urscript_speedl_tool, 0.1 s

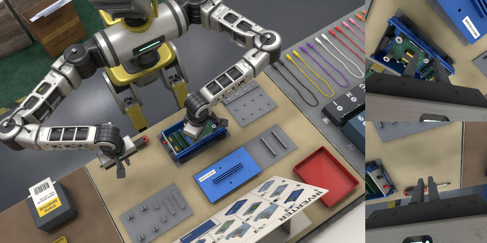R -263 1035 388, 0 100 0, -85 0 -53, 11. L -17 1072 502, 0 100 0, -50 0 -87, 36. Base. Camera 1155, -6 89 46, 100 7 0

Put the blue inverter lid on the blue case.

speedl(in_tool([0.000, 0.000, 0.000, 0.00, 0.00, 0.00]), a=5) # right
rq_move(230) # right
speedl(in_tool([0.092, 0.051, 0.004, 0.01, -0.01, -0.74]), a=5) # left
rq_move(172) # left
set_base([0.000, 0.000, 0.00])
